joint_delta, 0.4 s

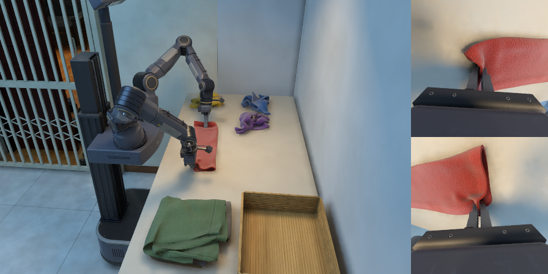R joints 49 38 38 120 -37 35 14, 373 -220 25, 1 38 -93, 0 -93 -38, 4. L joints 48 52 53 118 -67 48 48, 393 176 15, 0 -28 -96, 0 -96 28, 7. Torso joints 485. Base. Camera 589 -1512 973, -10 85 -52, 99 11 -1

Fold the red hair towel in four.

R500500500501500500500521 L498505496500495496503497 B500500500
